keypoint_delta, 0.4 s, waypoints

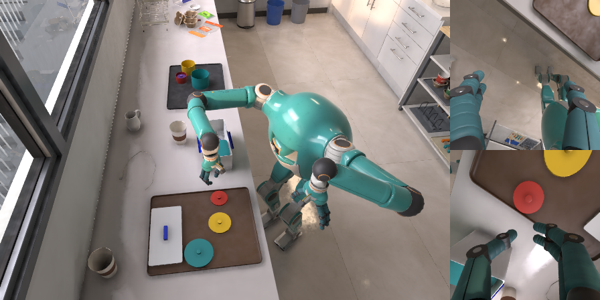R -57 1088 800, 1 100 1, -72 1 -70, 26, tips 0 -22 146, 12 21 146, -12 21 147. L 298 960 563, 0 100 0, -60 0 80, 126, tips 0 75 145, 12 -74 147, -12 -74 147. Base. Camera 2025, 0 75 66, 100 0 0

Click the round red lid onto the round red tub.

R502554486502501502496501495t500500500i500500500m500500500 L500500500500500500500500500 B500500500
